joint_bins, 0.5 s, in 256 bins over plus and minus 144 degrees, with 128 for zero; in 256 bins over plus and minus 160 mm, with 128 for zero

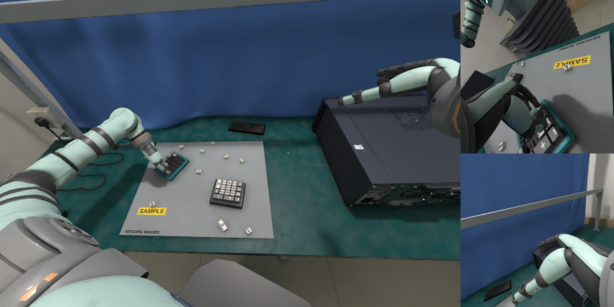R joints 72 27 -20 137 103 -164 -172, 450 -38 440, 44 70 -56, 86 -51 4, 81, tips 13 -10 103, 18 89 104, 3 90 105. L joints 9 70 -4 85 141 -113 -67, 352 467 63, 1 4 -100, 22 97 4, 1, tips 14 -29 91, 15 -49 91, 6 -36 59. Torso joints 226. Base. Camera 143 38 594, 55 31 -77, 43 -90 -6

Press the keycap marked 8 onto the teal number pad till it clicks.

128 127 128 128 128 128 127 255 128 128 128 128 128 128 128 128 128 111 129 134 146 128 124 120 54 128 130 127 128 126 128 128 128 129 128 128 128 128
